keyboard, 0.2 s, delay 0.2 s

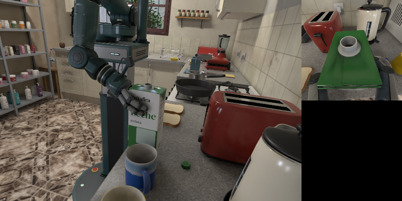R 0 197 462, 83 48 -28, -32 0 -95, 53, tips 0 -34 122, 10 33 123, -10 33 123. Camera 376, 2 37 93, 100 -6 0

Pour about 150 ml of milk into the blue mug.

> d1 r3 s3 i2 e2 x15
